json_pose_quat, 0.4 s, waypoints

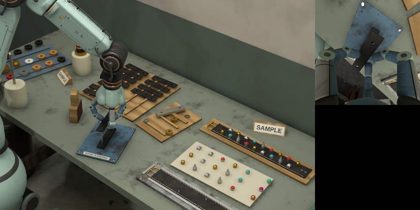R 229 -283 86, -3 10 -99, 34 -94 -10, 24, tips 0 -26 133, 14 11 131, -14 11 131. Base. Camera -756 -1236 1133, 65 49 -58, 62 -78 2
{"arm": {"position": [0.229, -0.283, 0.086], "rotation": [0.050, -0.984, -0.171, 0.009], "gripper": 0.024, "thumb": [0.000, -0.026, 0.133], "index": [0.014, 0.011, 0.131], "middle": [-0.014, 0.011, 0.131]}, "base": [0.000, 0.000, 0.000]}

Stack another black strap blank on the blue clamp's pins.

{"arm": {"position": [0.229, -0.283, 0.055], "rotation": [0.052, -0.984, -0.171, 0.010], "gripper": 0.008, "thumb": [0.000, -0.020, 0.131], "index": [0.013, 0.008, 0.130], "middle": [-0.014, 0.008, 0.130]}}
